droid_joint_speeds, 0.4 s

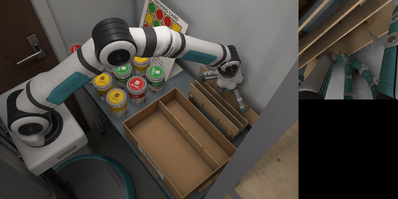R joints 20 49 75 10 39 -27, 753 -226 199, 32 -1 -95, 95 0 32, 16, tips 0 -12 147, 113 -37 129, 11 15 147, -11 15 147, -111 -36 129. Torso joints 799. Base. Camera 121 -552 1155, 30 43 -85, 80 -60 -2

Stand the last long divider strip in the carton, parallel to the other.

[0.00, 0.03, 0.01, 0.04, -0.05, -0.06, 0.90, 0.000, 0.000, 0.000, 0.000, 0.000, 0.000, 0.000, 0.000, 0.000, 0.000, 0.000, 0.000, 0.000, 0.000, 0.000, 0.000, 0.000, 0.000, 0.000]
